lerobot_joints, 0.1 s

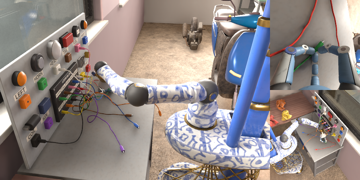R joints -33 82 -87 87 62 61 99, 582 -227 6, 2 -53 -85, -86 -44 26, 8, tips 0 -9 133, 15 9 131, -9 5 133. Torso joints 420. Base. Camera 264 972 742, 11 -85 -51, -99 -13 1
{"j1.pos": -32.6, "j2.pos": 81.9, "j3.pos": -87.3, "j4.pos": 87.5, "j5.pos": 62.1, "j6.pos": 61.4, "j7.pos": 99.5, "grip.pos": 6, "thumb_x.pos": 0.0, "thumb_y.pos": -9.1, "thumb_z.pos": 133.0, "index_x.pos": 14.7, "index_y.pos": 8.9, "index_z.pos": 131.5, "middle_x.pos": -8.7, "middle_y.pos": 5.3, "middle_z.pos": 132.9, "t1.pos": 419.7, "forward.pos": 0.0, "left.pos": 0.0, "turn_left.pos": 0.0}

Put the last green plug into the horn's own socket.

{"j1.pos": -32.2, "j2.pos": 82.3, "j3.pos": -86.8, "j4.pos": 87.2, "j5.pos": 62.4, "j6.pos": 61.4, "j7.pos": 99.4, "grip.pos": 4, "thumb_x.pos": 0.0, "thumb_y.pos": -8.7, "thumb_z.pos": 131.8, "index_x.pos": 13.7, "index_y.pos": 7.9, "index_z.pos": 131.4, "middle_x.pos": -5.2, "middle_y.pos": 2.8, "middle_z.pos": 131.3, "t1.pos": 419.1, "forward.pos": 0.0, "left.pos": 0.0, "turn_left.pos": 0.0}
